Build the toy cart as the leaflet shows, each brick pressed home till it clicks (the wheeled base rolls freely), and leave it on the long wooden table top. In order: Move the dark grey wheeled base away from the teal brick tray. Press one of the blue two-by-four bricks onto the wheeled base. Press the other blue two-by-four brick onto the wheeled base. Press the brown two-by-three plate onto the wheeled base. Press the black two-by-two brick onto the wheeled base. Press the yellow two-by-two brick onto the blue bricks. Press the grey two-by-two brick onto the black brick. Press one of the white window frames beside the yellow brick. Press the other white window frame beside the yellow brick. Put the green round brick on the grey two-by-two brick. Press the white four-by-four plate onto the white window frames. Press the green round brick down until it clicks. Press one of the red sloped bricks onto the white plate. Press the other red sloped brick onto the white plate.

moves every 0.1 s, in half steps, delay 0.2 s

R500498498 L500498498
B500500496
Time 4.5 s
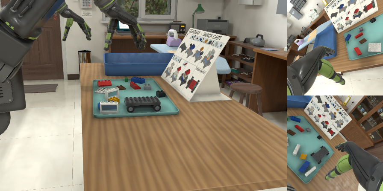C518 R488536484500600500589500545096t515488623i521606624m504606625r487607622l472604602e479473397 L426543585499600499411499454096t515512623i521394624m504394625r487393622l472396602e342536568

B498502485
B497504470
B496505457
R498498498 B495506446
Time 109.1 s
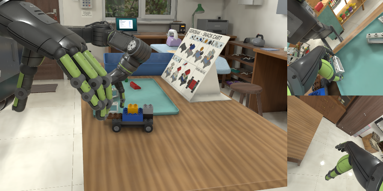C518 R476536338500600500600500495096t515488623i521606624m504606625r487607622l472604602e390525314 L475588484500600499600500504051t515498624i515408626m506457574r490460566l479461560e461533543

Lt500495500i500504500
Lt500495500
Lt500495500i500504500
Lt500498500i500502500
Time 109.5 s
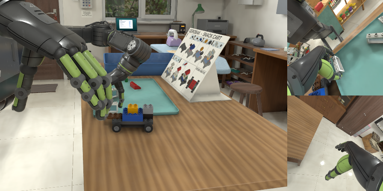C518 R476536338500600500600500495096t515488623i521606624m504606625r487607622l472604602e390525314 L475588484500600499600500504042t515491624i515413626m506457574r490460566l479461560e461533543

Lt500491500i501509500m500500498r500500498l500500498
Lt501485499i502516499m500500497r500500497
Lt501483499i501517499m500500497l501500497
Lt501482498i501518498m500500497r500500497
Lm500500497r500500497l501499498
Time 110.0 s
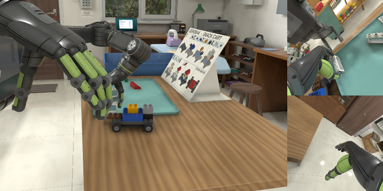C518 R476536338500600500600500495096t515488623i521606624m504606625r487607622l472604602e390525314 L475588484500600499600500504038t515489624i515415626m506456572r490460564l478461558e461533543

Lm500500497l501500498
Lm500500497r500500497l500500498
hold
L498496502m500500497r499500497l500500498
L498482502
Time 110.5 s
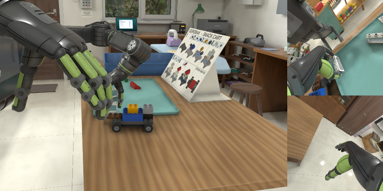C518 R476536338500600500600500495096t515488623i521606624m504606625r487607622l472604602e390525314 L475588484500600499600500504038t515489625i515416625m506456567r491460560l479460555e461533543

L500462500m500500497r500499498l500499498e502478498
L508442489e509468485
L517426475t502482498m500499498e516462470
L529416455r499499499l500499499
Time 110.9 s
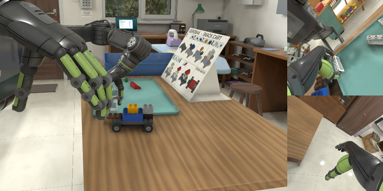C518 R476536338500600500600500495096t515488623i521606624m504606625r487607622l472604602e390525314 L475584483500600499600500504038t515489625i515416625m506456564r490460558l479460553e461531543

L538418440
L546438429500502500500e531458412
L551466426t501482498r500498499e527460403
L548490430e520478408
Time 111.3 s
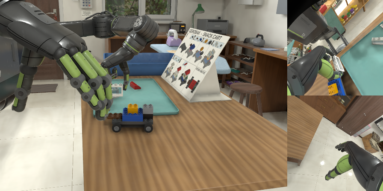C518 R476536338500600500600500495096t515488623i521606624m504606625r487607622l472604602e390525314 L481567474500600499600500504038t516489625i515416625m506455562r490458556l478459551e466523533

L543506437
L534514449
L526518462
L519520473500502498500
